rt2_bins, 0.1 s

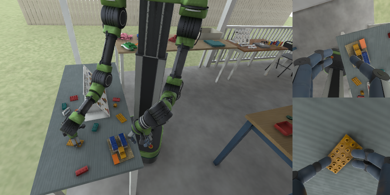R 547 -350 17, 0 0 -100, 61 79 0, 39, tips 0 -28 130, 12 28 131, -12 28 130. L 582 90 252, 1 0 -100, 18 -98 0, 37, tips 0 27 145, 12 -27 147, -12 -27 146. Base. Camera 968 157 879, -75 -12 -65, -22 97 8

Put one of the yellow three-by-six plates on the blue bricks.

0 128 128 127 128 128 128 177 128 128 128 128 128 128 128 128 128 128 128 128 128 128 128 179 128 128 128 128 128 128 128 128 128 128 128 128
